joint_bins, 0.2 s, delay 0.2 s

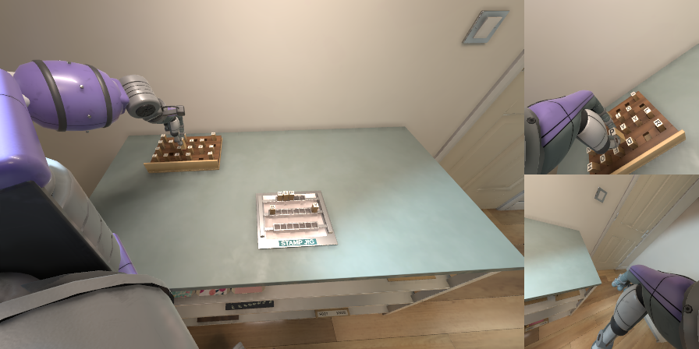R joints 18 121 17 131 86 -52 60, 440 -261 317, 0 0 -100, 100 0 0, 96, tips 15 -12 123, 21 106 124, 4 106 125, -13 107 122. L joints 108 111 -103 104 53 -46 63, 325 626 114, 0 0 -100, -65 -76 0, 2, tips 15 -34 124, 16 -59 125, 6 -44 65, -10 -41 57. Torso joints 425. Base. Head 46 47. Camera 143 57 526, 47 49 -74, 72 -69 0

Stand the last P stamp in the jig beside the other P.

129 128 128 128 129 127 127 255 128 128 128 128 128 128 128 128 128 128 128 128 137 115 123 151 115 100 156 0 129 128 128 128 128 128 128 128 128 128 128 128 127 128 128 128 128 128
